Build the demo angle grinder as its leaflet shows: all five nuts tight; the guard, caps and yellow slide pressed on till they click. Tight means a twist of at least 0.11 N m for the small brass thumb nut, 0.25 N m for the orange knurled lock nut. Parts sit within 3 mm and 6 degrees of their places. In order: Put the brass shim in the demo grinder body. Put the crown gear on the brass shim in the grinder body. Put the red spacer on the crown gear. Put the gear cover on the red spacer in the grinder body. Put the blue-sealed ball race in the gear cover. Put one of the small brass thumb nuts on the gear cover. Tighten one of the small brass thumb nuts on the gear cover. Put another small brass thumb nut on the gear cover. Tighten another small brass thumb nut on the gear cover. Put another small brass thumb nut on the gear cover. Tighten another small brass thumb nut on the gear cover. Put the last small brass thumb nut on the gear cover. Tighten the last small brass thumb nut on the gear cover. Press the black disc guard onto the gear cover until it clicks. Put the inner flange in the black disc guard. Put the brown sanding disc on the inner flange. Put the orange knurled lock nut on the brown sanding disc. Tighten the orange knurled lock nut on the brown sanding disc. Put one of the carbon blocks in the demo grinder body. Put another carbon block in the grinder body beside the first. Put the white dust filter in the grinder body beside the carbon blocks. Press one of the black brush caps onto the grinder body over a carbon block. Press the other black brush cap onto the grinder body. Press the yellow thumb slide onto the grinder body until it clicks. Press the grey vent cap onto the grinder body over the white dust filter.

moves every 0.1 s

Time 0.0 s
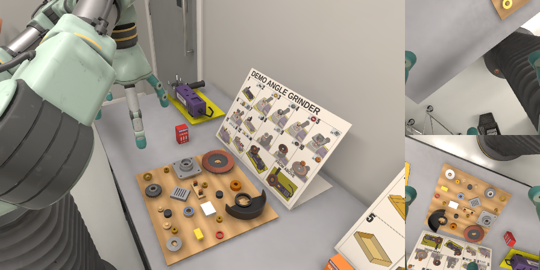C537 R468569364500600500466500594142t500418647i571541647m429541647e461532297 L428588439500600500533500406142t500582647i571459647m429459647e381550487

R499499499 L499499499
R499496499 L499496499
R499489499e500491502 L499489499e502491499
R499480499e500482501 L499480499e502482499
R499473498e501476501 L499473498e502475499
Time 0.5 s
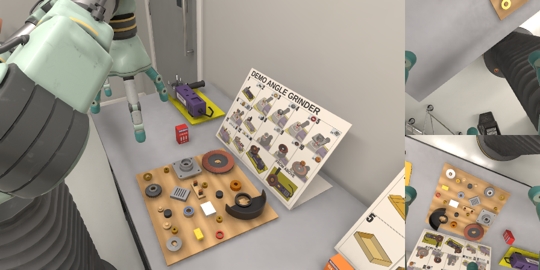C537 R468564364500600500466500594142t500418647i571541647m429541647e461529297 L428583439500600500534500406142t500582647i571459647m429459647e381547486

R498474498e501476501 L499473498e502475499
R499478498e502479501 L499478499e502478500
R499487499e502487501 L499487499
hold
L499499499
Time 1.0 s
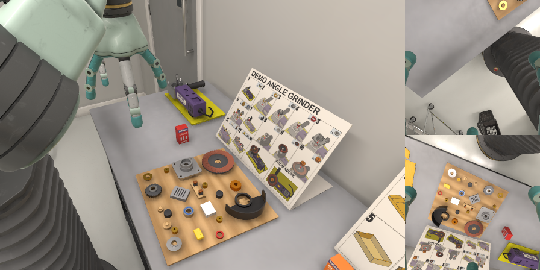C537 R468557364500600500466500594142t500418647i571541647m429541647e461520297 L428577439500600500533500406142t500582647i571459647m429459647e381538487

hold
hold
hold
hold
B501503505
B502511517
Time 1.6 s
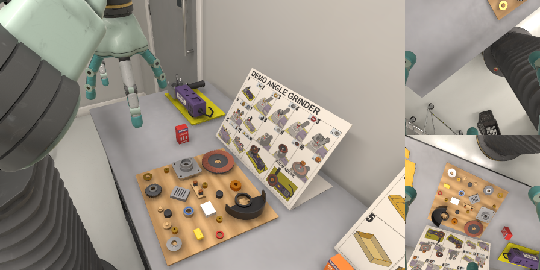C537 R468557364500600500466500594142t500418647i571541647m429541647e462520298 L428576439500600500534500406142t500582647i571459647m429459647e381538487

B504520533
B506529547
B507537558
B507542566
B507544571
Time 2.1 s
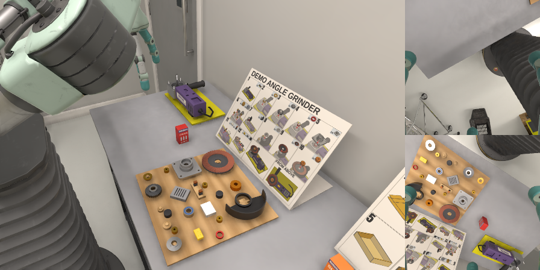C537 R461558402500600500449500586142t500418647i571541647m429541647e466520335 L408577468500600500551500414142t500582647i571459647m429459647e352538506

B507544571
B507542567
B506537559
B505530549
B504522536
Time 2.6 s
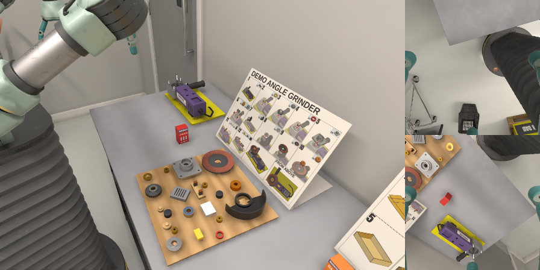C537 R442557443500600499432500573142t500418647i571541647m429541647e463520381 L376577496500600499568499427142t500582647i571459647m429459647e312538521

B503512521
B502505510
B505506513
B511513527
B517521542
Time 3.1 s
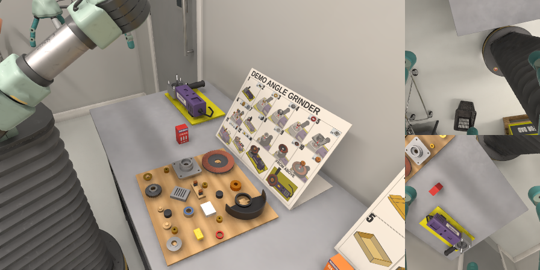C537 R436557455499600501425499567142t500418647i571541647m429541647e461520397 L365576503499600501574501433142t500582647i571459647m429459647e300538525

B522528555
B525534564
B526537570
B526536571
B525534568
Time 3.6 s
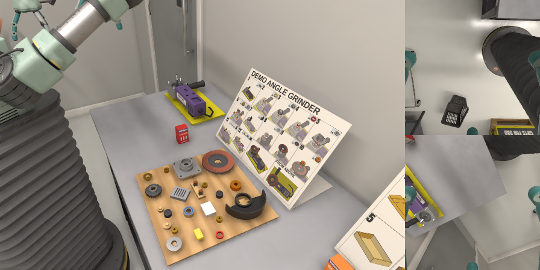C537 R414558497500600499413500549142t500418647i571541647m429541647e451520446 L335577528500600499587500451142t500582647i571459647m429459647e264538533

B523531561
B519525550
B514518537
B509511522
hold
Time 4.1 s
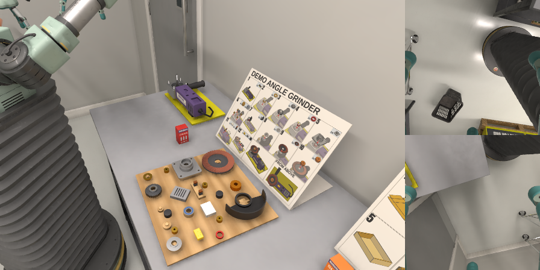C537 R388557526500600499405501532142t500418647i571541647m429541647e438520478 L305577541500600499595499468142t500582647i571459647m429459647e239538533

hold
hold
hold
hold
hold
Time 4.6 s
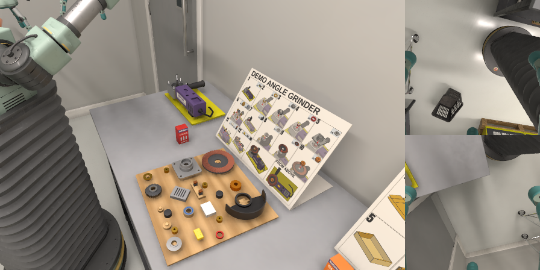C537 R390557524500600500405500532142t500418647i571541647m429541647e437520479 L306576539500600500595500468142t500582647i571459647m429459647e239538533

hold
hold
hold
hold
R501499498
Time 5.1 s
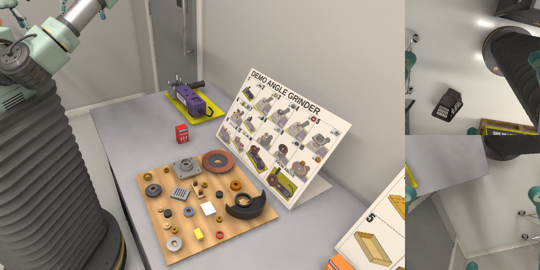C537 R389557525500600500405500532142t500418647i571541647m429541647e437520479 L306576540500600500595500468142t500582647i571459647m429459647e239538533

hold
hold
hold
hold
hold
hold
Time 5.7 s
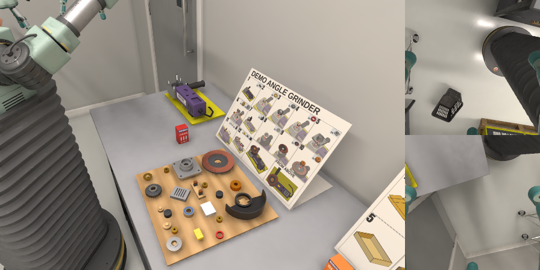C537 R389557525500600500405500532142t500418647i571541647m429541647e437520479 L306576540500600500595500468142t500582647i571459647m429459647e239538533

hold
R512503493t500502500i498499500m502499500 L500499499
R524507487t500511500i491495500m509495500
R539512478500499500500t500512500i490494500m510494500
R547514472t500510500i491495500m509495500
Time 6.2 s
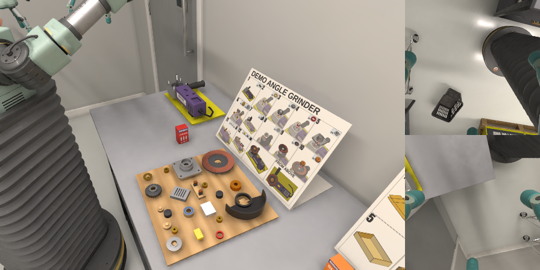C537 R399561520500600500405500531126t500429647i561535647m439535647e444523474 L305577541500600500595500468142t500582647i571459647m429459647e239538533

R551516467500499500500t500507499i491495499m509495499
R549517464500499500500t500506500i491495500m509495500
R547518462t500505500i491495500m510495500
R544518460t500506500i490494500m510494500
R542519458500499500500t500507500i490494500m510494500
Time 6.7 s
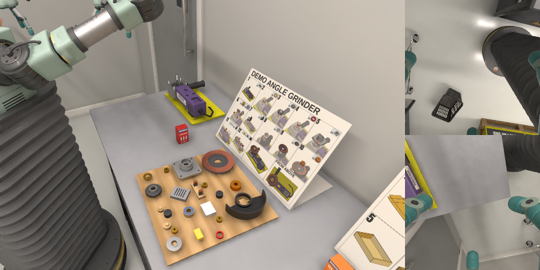C537 R422570503500600500405500530098t500439647i548528647m453528647e462531453 L306576540500600500595500468142t500582647i571459647m429459647e239538533

R540519456t500508500i490494500m510494500
R538520455t500508500i490494497m510494497
R536520453499499499500t500508500i490494493m510494493
R533521452t500508500i490494489m510494489
R531521451499499500500t500509499i489494489m510494489
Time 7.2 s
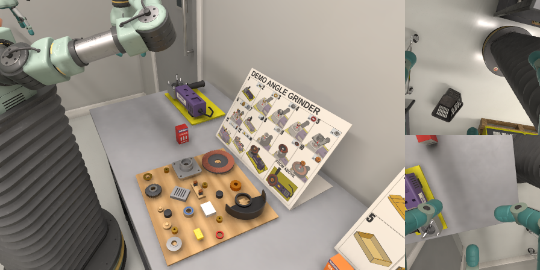C537 R439580482500600500404500528064t500452647i531518638m469518638e471543427 L306576540500600500595500468142t500582647i571459647m429459647e239538533

R528522450500499500500t500512493i490494492m510494492
R526523448t500512490i491495497m509495497
R523524447500499499500t500512488i494497499m503499499
R521525447499499499500t500511492m504498500
R518526447499499500500t500508496
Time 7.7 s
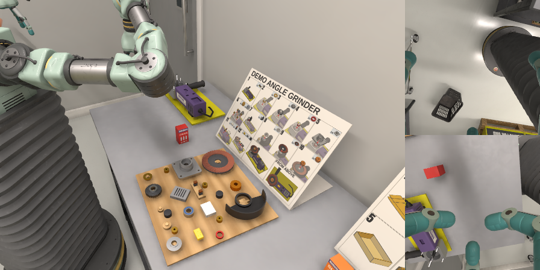C537 R451592458500600501404499526036t500471633i521512633m478513633e472562400 L306576540500600500595500468142t500582647i571459647m429459647e239538533

R515528447499499500500t500506499
R512529447m501499500e476532443
R510530446499499499500t500498501i493496497m506496497e468519437
R508530446499499499500t500502500i500499500m500500499e462511437
R505532447i501500500m499501500e456508437
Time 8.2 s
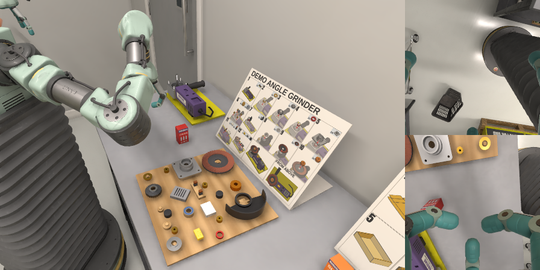C537 R457607433499600500403499525029t500474633i518510632m482510631e459577372 L306576540500600500595500468142t500582647i571459647m429459647e239538533

R502535450500499499500e452503442
R500537451e449502448
R498540454500499500500
R497543457500499500500
R496547462
